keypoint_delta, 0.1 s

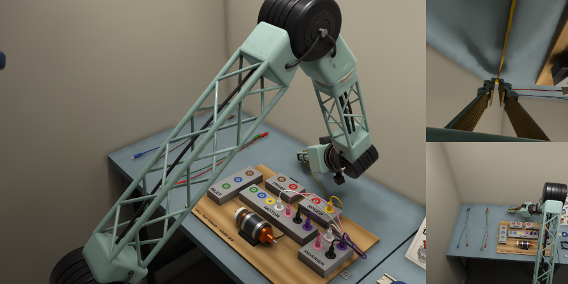R 279 850 1203, -22 54 81, -96 1 -27, 11. Camera 897, -2 55 84, 100 4 0

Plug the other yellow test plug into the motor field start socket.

R489452481476511487499509491
